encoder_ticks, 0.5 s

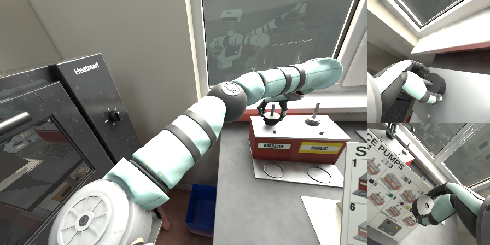R joints 116 71 -82 75 133 -77 18, 633 -239 296, 0 1 -100, 83 56 0, 47, tips 12 9 105, 20 69 105, 6 69 105. L joints 111 36 -99 38 128 -128 160, 677 283 161, 1 0 -100, 7 -100 0, 48, tips 13 -7 104, 20 -68 105, 5 -68 105. Torso joints 180. Base. Head 54 26. Camera 161 74 497, 43 72 -54, 79 -59 -17
3363,2858,1110,2903,3566,1172,2254,47,12,9,105,20,69,105,6,69,105,3306,2456,918,2478,3502,596,3863,48,13,-7,104,20,-68,105,5,-68,105,180,0,0,2048,2660,2344

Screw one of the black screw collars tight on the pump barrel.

3362,2857,1110,2902,3567,1172,2253,32,13,29,102,19,59,104,6,58,103,3271,2699,1017,2888,3189,935,3407,32,14,-28,102,19,-58,104,5,-57,103,180,0,0,2048,2659,2344
